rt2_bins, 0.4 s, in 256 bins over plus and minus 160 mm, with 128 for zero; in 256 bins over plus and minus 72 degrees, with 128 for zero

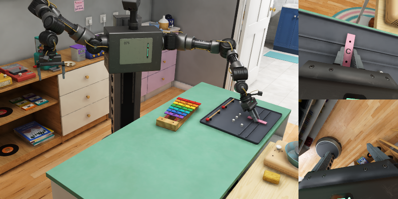R 350 -528 1027, 0 0 -100, 0 -100 0, 110. L 662 600 802, 51 35 -79, 57 -82 0, 24. Base. Camera 1994 -528 1688, -85 29 -44, 30 95 5

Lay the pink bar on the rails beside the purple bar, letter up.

0 128 128 128 128 128 128 0 127 124 162 128 128 128 255 128 128 128
